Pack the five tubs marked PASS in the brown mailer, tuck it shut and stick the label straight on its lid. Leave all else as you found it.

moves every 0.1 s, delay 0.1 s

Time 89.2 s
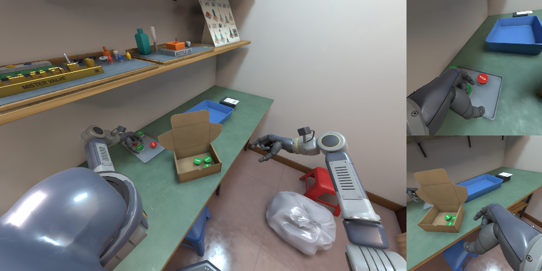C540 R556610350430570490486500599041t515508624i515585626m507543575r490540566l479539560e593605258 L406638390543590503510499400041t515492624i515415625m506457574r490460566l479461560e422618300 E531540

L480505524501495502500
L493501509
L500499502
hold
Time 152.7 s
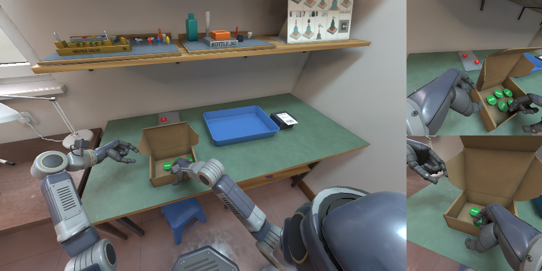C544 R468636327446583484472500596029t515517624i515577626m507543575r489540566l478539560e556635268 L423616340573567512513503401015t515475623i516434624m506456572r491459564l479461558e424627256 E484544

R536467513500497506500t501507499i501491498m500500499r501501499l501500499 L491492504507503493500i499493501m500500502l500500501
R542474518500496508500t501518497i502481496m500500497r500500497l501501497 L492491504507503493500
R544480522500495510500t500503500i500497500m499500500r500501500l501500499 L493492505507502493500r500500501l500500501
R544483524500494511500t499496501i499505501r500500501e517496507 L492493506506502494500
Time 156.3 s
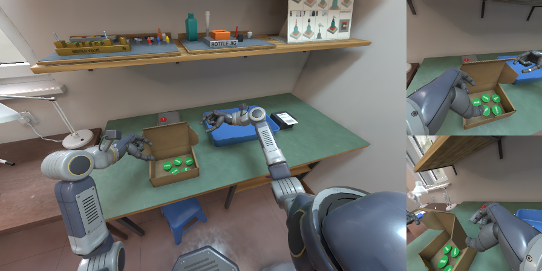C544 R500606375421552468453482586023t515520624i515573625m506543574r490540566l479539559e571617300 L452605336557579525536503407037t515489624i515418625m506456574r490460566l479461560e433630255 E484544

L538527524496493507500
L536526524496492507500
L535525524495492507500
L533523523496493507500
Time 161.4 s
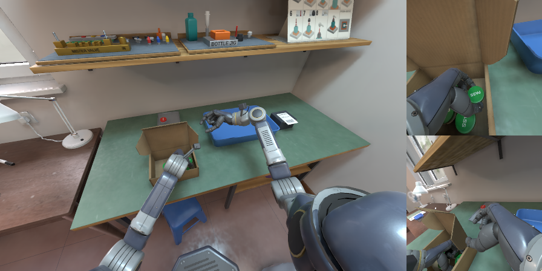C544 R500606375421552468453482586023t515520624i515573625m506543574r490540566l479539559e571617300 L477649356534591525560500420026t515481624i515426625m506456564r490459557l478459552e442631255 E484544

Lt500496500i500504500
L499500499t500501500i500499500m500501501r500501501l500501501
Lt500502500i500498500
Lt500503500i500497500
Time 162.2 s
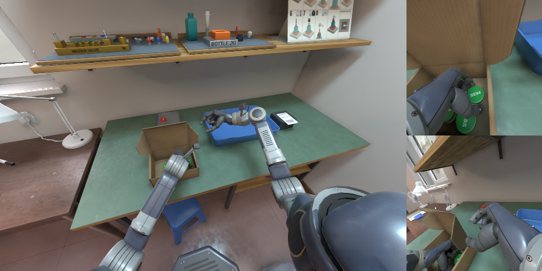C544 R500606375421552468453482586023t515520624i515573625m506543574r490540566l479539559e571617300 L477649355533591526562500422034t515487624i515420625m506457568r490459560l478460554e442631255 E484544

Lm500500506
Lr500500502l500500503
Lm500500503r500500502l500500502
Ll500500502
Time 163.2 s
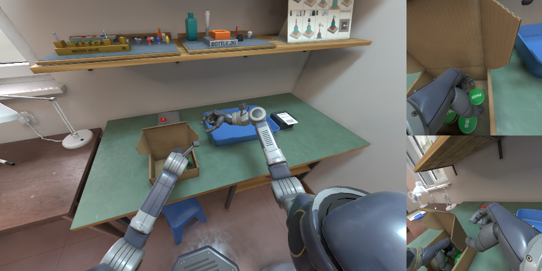C544 R500606375421552468453482586023t515520624i515573625m506543574r490540566l479539559e571617300 L477641356533591526562500422034t515487624i515420625m506457574r490460566l479460559e443630258 E484544

L498459498t500496500i500504500
L489461493502502498500t500495500i500505500
L479464486503505496500t500495500i500505500
L467469479505508494500t500496500i500504500e484505487
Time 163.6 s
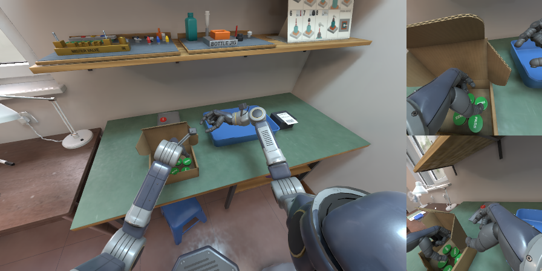C544 R500606375421552468453482586023t515520624i515573625m506543574r490540566l479539559e571617300 L472624353536589527559500420028t515483624i515424625m506457574r490460566l479460559e441628262 E484544

L460471475506510492500t500498500i501503500
L457472473506511491500t500494499i501508499m500500498r500499499l500500499
L458472473506511492500t500499500i500503500m499500500r499500500l500501500
L458472474506511492500t500494499i500507499m500500499r500500499l500500499
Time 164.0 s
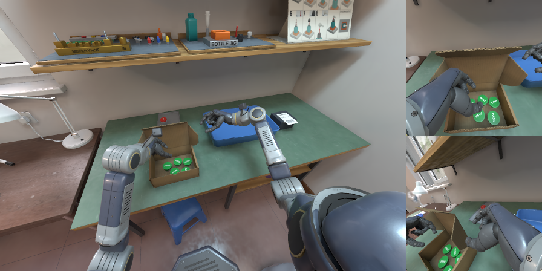C544 R500606375421552468453482586023t515520624i515573625m506543574r490540566l479539559e571617300 L455611342551581528546502411021t515479624i516430625m506457573r490460565l479461559e435631254 E484544

L458473475506511492500t500501501i500497501m500500501r500500501l500500501
L459476479507511492500i500497500
L460481485506511491500
L463489496506511491500t500501500
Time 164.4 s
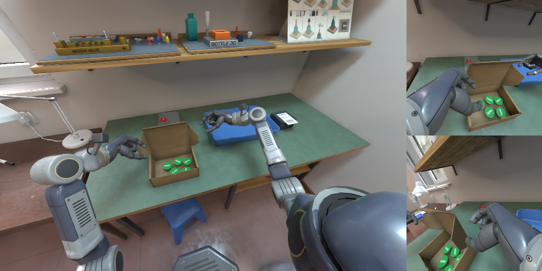C544 R500606375421552468453482586023t515520624i515573625m506543574r490540566l479539559e571617300 L437601333566571526531506405023t515479625i515428625m506457574r490460566l478461560e428630253 E484544

L465496508506511492500
L467505520506511492500
L470512528507511491500
L472515532507510492500
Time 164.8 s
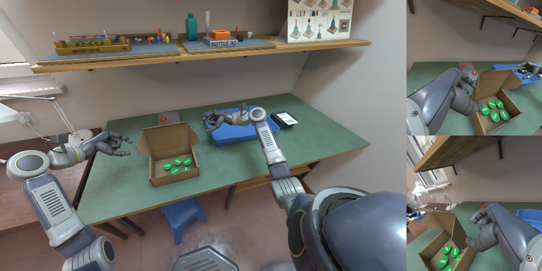C544 R500606375421552468453482586023t515520624i515573625m506543574r490540566l479539559e571617300 L423602340578559520516513402023t515479624i515427625m506457574r490460566l478461560e422626258 E484544

L475515531505508493500
L484510520503505496500
L494505508502502499500
hold
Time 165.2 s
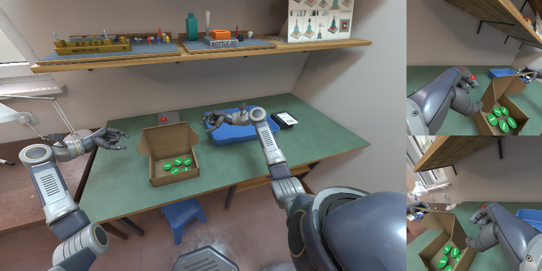C544 R500606375421552468453482586023t515520624i515573625m506543574r490540566l479539559e571617300 L415606349584552516508518402023t515479624i515427625m506457574r490460566l478461560e417621263 E484544

R501499498 L501500499
hold
hold
hold
hold
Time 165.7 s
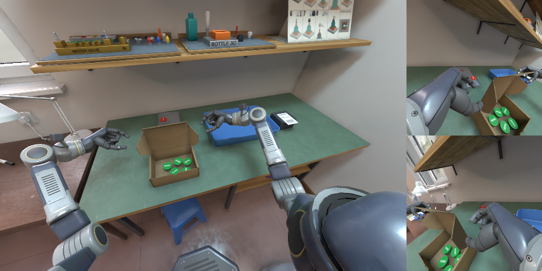C544 R500606375421552468453482586023t515520624i515573625m506543574r490540566l479539559e571617300 L415606350584552516508518402023t515479624i515427625m506457574r490460566l478461560e417621263 E484544

hold
L501500499
hold
L501499499
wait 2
R486499495e499500501 L514500503
R472499490 L528500507
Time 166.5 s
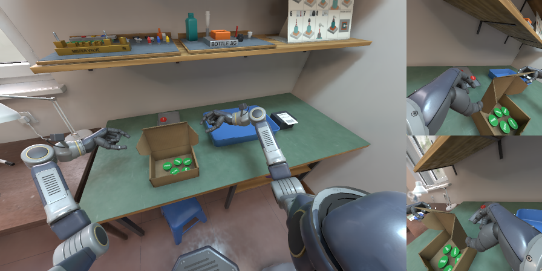C544 R499606375421552468453482587023t515520624i515573625m506543574r490540566l479539559e571617300 L416606350584552517508518402023t515480624i515427625m506457574r490460566l478461560e418622263 E484544

R468500488 L534499508499501500500
R469500488 L532499507
R474501487501501501500 L528502503502500500500
R480504484503500502500 L524504496505500500500
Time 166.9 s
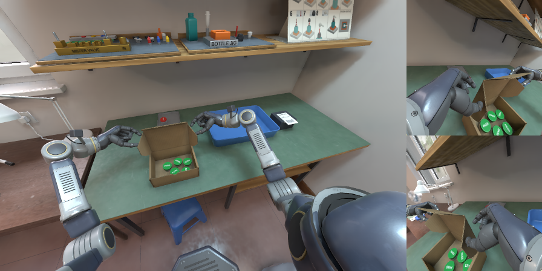C544 R486606370421552468453482586024t514520624i515573625m506543574r490540566l479539559e567620299 L430606354584553515507517402023t515480624i515427625m506457574r490460566l478461560e424624262 E484544

R492509480507500503500t501501500 L517508487509500500500
R502512477510500505500 L510512479512500500500
R507514477512500506500 L507514477513500501500
R506517478513500507500 L506517478514500501500
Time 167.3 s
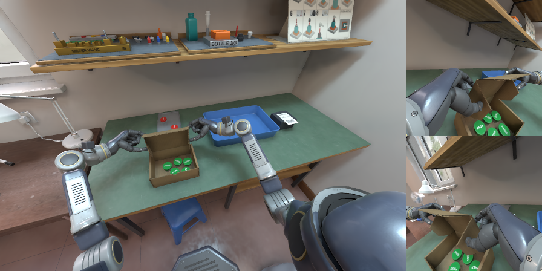C544 R483610363418551473454472584023t515520624i515573626m506543574r490540566l479539559e565626290 L436610349583551522507529405024t515480624i515426625m506457574r490460566l478461560e430629255 E484544

R505520481513500507500 L506521481514500501500
R504523484512500506500t500497500i500502500 L505523485514501501500t501503500i500498500
R503522487510499505500 L504522487511502501500t501504500
R503520489507497503500t500497500i500502500 L503520489507503501500i499498500
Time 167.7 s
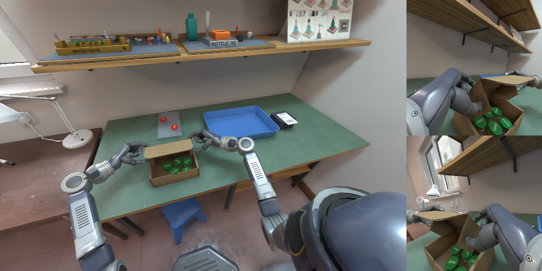C544 R485620354413546483459449576025t515519624i515576626m506543575r490540566l479539559e558634272 L439619341583546533506551414026t515481624i515424625m506457574r490460566l478461560e438635241 E484544

R504515491499493497500t500497500 L502515491498506502500
R504510492492490491500t501498500e513493516 L501510492489509502500
R503508493489490489500i500499499e517491522 L500508492485510503500t501501500
R505506495489491490500e514491522 L498506492485510503500t501500500i500502500
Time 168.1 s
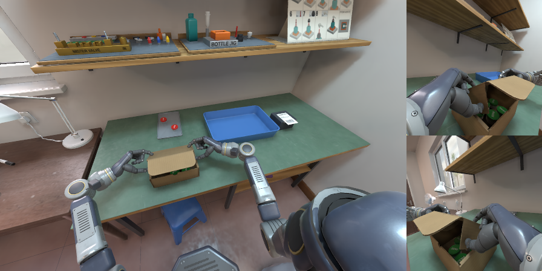C544 R487626350418551472448455573030t514516624i515578626m506543575r490540566l479539559e561633276 L440626337584550521495545411030t515484624i515422625m506457574r490460566l478461560e435634244 E484544

R516497502493494494500t501501500i500498499 L485497493491506502500
R526488510498497497500t501508499i501492499m500500499r500500499 L472487494497502501500t500499500
R527486514500499498500i501492500m500500497r500500498l500501498 L471482495498499502500t500503500i500497500
R521489517499499497500t500508499i501493500r500500497 L477481497497497503500t499511500i500489500
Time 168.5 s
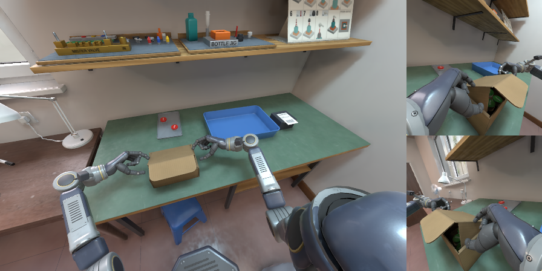C544 R495624352425554461439466571024t516519624i515574624m506543574r490540566l479539559e567629283 L432624333584554509488534407029t515484624i515423625m506457574r490460566l478461560e429631250 E484544

R510498521498497494500t499497501i499503501m500500501r500500501l500500501 L489479501495495505500t499516500i500483500
R499505523497495491500l500500501 L500476504493492507500t500514500
R494508524497495489500 L506475505492490509500
R493508525497495488500i500502500l500500501 L508475505491490509500
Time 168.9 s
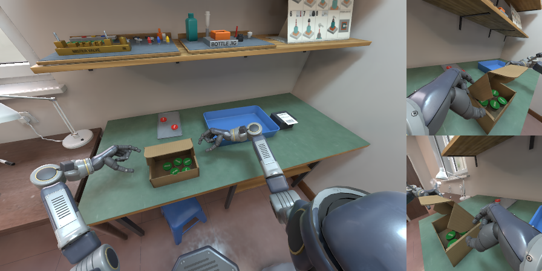C544 R499624362434560455432476569024t515519625i515574625m507543574r490540566l479539559e569620298 L428614335578562511495524403053t515499625i515407626m506457574r490460566l478461560e426629253 E484544

R492509525497495488500 L508475505491490508500
R492509524497495489500 L507475505491490508500
R493508523497495490500 L507477505492491508500
R494506520498496491500 L506479505493492507500
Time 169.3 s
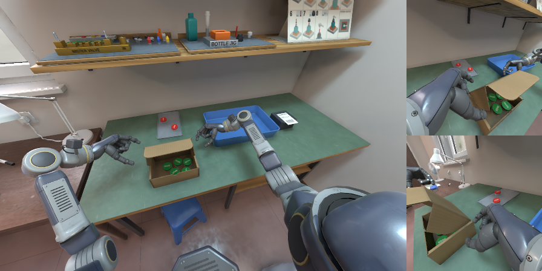C544 R496629373449568447423492564026t515518625i515575625m507543574r490540566l478539560e564606314 L431604337567573513508510401055t515501624i515406625m506457574r490460566l478461560e423625260 E484544

R496504513499498494500 L504486503495495505500
R498502505500499496500 L502493500498497502500
hold
L500499498500500500500
